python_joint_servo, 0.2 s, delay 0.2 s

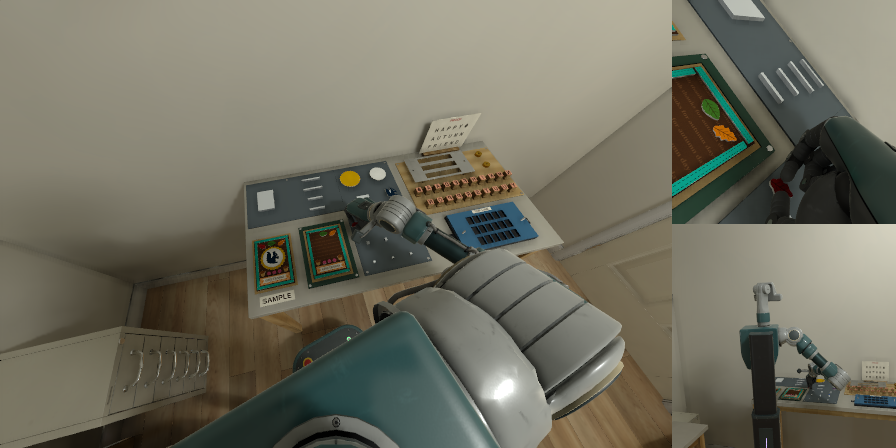R joints -20 45 -4 121 28 -52 18, 402 -257 24, 4 0 -100, 98 17 4, 4, tips 18 32 106, 19 57 108, 7 43 68, -10 41 60, -22 40 55. Torso joints 787. Base. Head -28 60. Camera 110 -35 667, 44 -23 -87, -46 -89 0
arm.servo_j([-0.358, 0.779, -0.064, 2.108, 0.489, -0.910, 0.306])
arm.gripper.move(0.004)
arm.move_thumb(0.018, 0.032, 0.106)
arm.move_index(0.019, 0.057, 0.108)
arm.move_middle(0.007, 0.043, 0.068)
arm.move_ring(-0.010, 0.041, 0.060)
arm.move_little(-0.022, 0.040, 0.055)
torso.move(0.787)
base.move(0.000, 0.000, 0.000)
head.move(-0.482, 1.055)

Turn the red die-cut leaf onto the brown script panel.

arm.servo_j([-0.246, 0.958, -0.218, 2.040, 0.798, -0.773, 0.022])
arm.gripper.move(0.001)
arm.move_thumb(0.018, 0.033, 0.106)
arm.move_index(0.019, 0.054, 0.106)
arm.move_little(-0.021, 0.040, 0.055)
